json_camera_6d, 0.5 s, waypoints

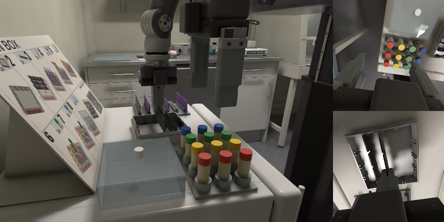R -24 -6 616, 0 94 34, -97 9 -24, 1. L 66 -35 330, 0 94 35, -20 -34 92, 94. Base. Camera 276, 0 -94 -34
{"right": {"position": [-0.024, -0.006, 0.616], "rotation": [0.258, 0.327, -0.909, -0.966, 0.088, -0.242], "gripper": 0.001}, "left": {"position": [0.066, -0.035, 0.330], "rotation": [-0.981, 0.072, -0.182, -0.195, -0.341, 0.920], "gripper": 0.094}, "base": [0.000, 0.000, 0.000]}

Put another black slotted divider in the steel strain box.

{"right": {"position": [-0.024, 0.012, 0.623], "rotation": [0.249, 0.338, -0.908, -0.969, 0.084, -0.234], "gripper": 0.000}, "left": {"position": [0.066, -0.035, 0.330], "rotation": [-0.981, 0.069, -0.184, -0.196, -0.337, 0.921], "gripper": 0.094}, "base": [0.000, 0.000, 0.000]}
